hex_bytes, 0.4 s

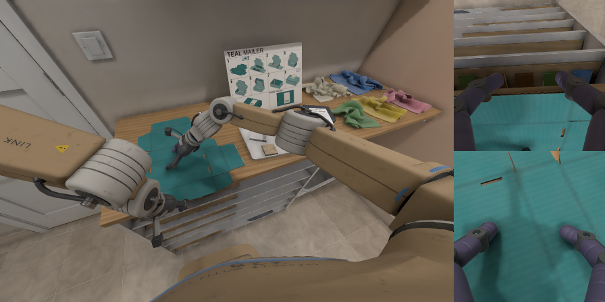R -216 465 368, -68 73 4, 5 0 100, 68, tips 0 -43 146, 0 41 146. L -180 480 162, -7 98 19, -94 0 -33, 56, tips 0 37 146, 0 -36 146. Base. Camera 482, 0 76 66, 100 0 0

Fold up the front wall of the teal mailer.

7FF8058048008008006E38008008008008138077548047C57F97F380A8DB800800800800800800800800800
